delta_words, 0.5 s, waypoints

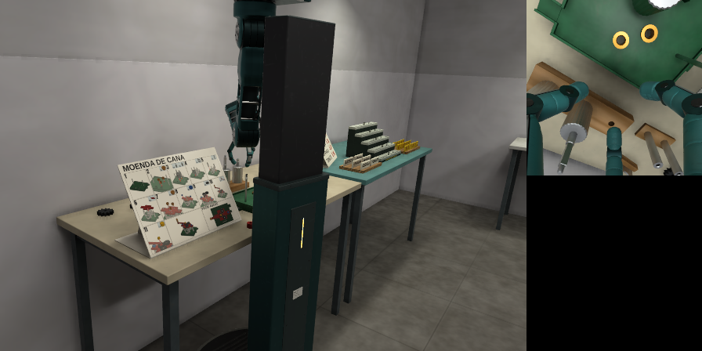R -69 412 1688, 1 100 -2, -57 -2 -82, 64, tips 0 -40 152, 34 20 152, -35 20 152. Base. Camera 576, 1 27 96, 100 -4 0

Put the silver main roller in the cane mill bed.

R left 80 down 20 away 70 tipaway 1 ccw 13 tipleft 1 open 1t500499500i500500500m500500500 B500500500
